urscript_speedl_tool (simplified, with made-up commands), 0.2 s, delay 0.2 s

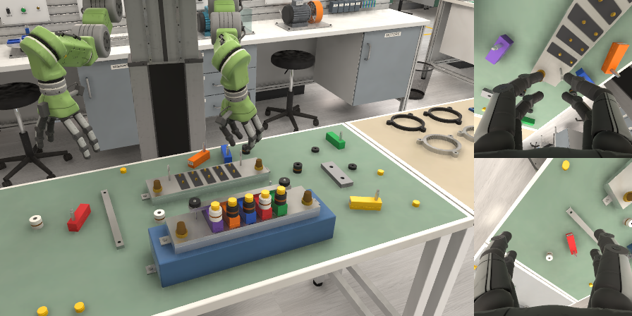R -434 516 908, 0 100 0, 93 0 -37, 126, tips 18 -74 147, 18 74 147, -18 74 147, -18 -74 147. L 18 553 1001, 12 98 17, -81 0 59, 32, tips 18 24 147, 18 -24 146, -18 -24 147, -18 24 147. Base. Camera 680, 0 52 85, 100 0 0

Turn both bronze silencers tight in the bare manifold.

right: speedl(in_tool([0.000, 0.000, 0.000, 0.00, 0.00, 0.00]), a=5)
right: rq_move(0)
right: set_thumb([0.000, 0.000, 0.000])
right: set_index([0.000, 0.000, 0.000])
right: set_middle([0.000, 0.000, 0.000])
right: set_ring([0.000, 0.000, 0.000])
left: speedl(in_tool([-0.043, -0.043, 0.007, -0.37, -0.01, -1.63]), a=5)
left: rq_move(190)
left: set_thumb([0.000, 0.000, 0.000])
left: set_index([0.000, 0.000, 0.000])
left: set_middle([0.000, 0.000, 0.000])
left: set_ring([0.000, 0.000, 0.000])
set_base([0.000, 0.000, 0.00])
